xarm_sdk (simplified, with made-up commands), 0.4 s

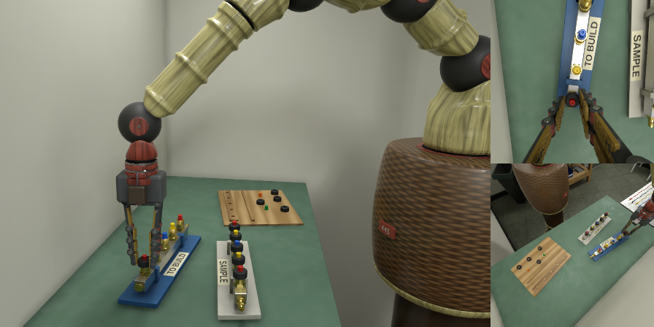R 751 -46 932, 0 0 -100, -97 26 0, 27. Base. Camera 771 769 1333, -27 -93 -24, -96 27 3
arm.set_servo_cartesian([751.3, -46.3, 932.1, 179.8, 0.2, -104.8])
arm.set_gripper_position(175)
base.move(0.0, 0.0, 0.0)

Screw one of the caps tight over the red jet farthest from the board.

arm.set_servo_cartesian([750.1, -47.3, 932.2, 179.9, -0.5, -155.7])
arm.set_gripper_position(140)
base.move(0.0, -0.2, 0.0)
